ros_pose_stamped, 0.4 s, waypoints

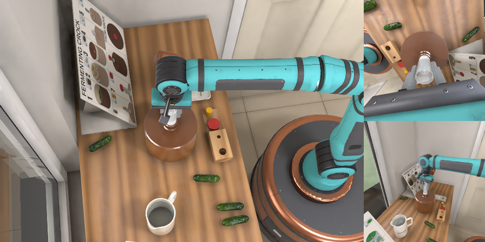R 700 2 1018, 0 0 -100, 100 1 0, 34. Camera 711 583 2224, -3 -42 -91, -100 0 4
pose: {position: {x: 0.7004, y: 0.0018, z: 1.0176}, orientation: {x: -0.705, y: -0.709, z: 0.001, w: 0.001}}
gripper: {position: 0.0344}

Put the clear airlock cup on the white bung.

pose: {position: {x: 0.7004, y: 0.0018, z: 1.0016}, orientation: {x: -0.705, y: -0.709, z: -0.001, w: -0.001}}
gripper: {position: 0.0217}
